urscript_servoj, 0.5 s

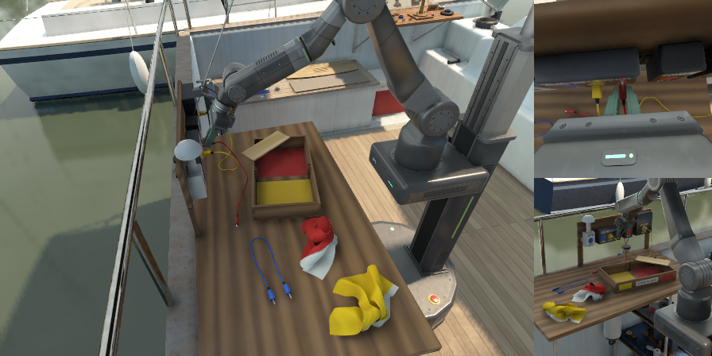R joints 3 46 69 4 35 -7, 746 -90 175, 51 1 -86, 3 -100 0, 12. Torso joints 500. Base. Camera 674 789 765, -9 -74 -66, -98 17 -5
servoj([0.0468, 0.7941, 1.2081, 0.0615, 0.6088, -0.1145])
rq_move(228)
set_torso([0.500])
set_base([0.000, 0.000, 0.0000])

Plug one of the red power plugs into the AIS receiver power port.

servoj([0.0441, 0.8211, 1.1606, 0.0602, 0.6156, -0.1112])
rq_move(255)
